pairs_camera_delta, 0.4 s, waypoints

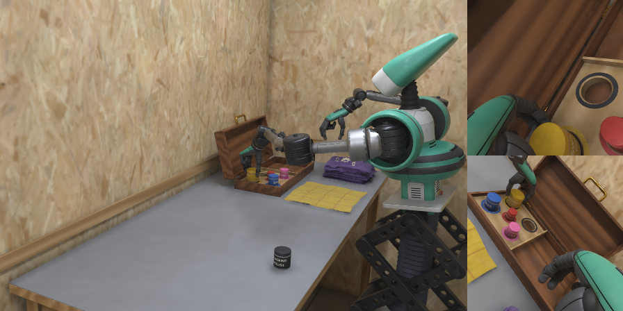R 449 -85 2197, -3 96 27, -100 -5 8, 50, tips 15 14 125, 24 79 126, 6 79 125, -10 40 66, -22 39 59. L 81 70 2093, -2 96 26, 55 23 -80, 49, tips 15 -12 124, 24 -76 125, 6 -75 125, -10 -43 56, -22 -42 51. Base. Camera 690, 2 -96 -26

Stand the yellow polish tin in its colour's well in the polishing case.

R: position x=+0 y=+0 z=+0 grip=-1 thumb thumb_x=+0 thumb_y=+0 thumb_z=+0 index index_x=+0 index_y=+0 index_z=+0 middle middle_x=+0 middle_y=+0 middle_z=+0 ring ring_x=+0 ring_y=+0 ring_z=+0 little little_x=+1 little_y=+0 little_z=+0 | L: position x=+0 y=+8 z=+2 grip=-15 thumb thumb_x=+1 thumb_y=-14 thumb_z=-2 index index_x=-1 index_y=+8 index_z=-1 middle middle_x=+0 middle_y=+6 middle_z=-2 ring ring_x=+0 ring_y=+0 ring_z=+0 little little_x=+1 little_y=+1 little_z=+1 | base forward=+0 left=+0 turn_left=+0.0
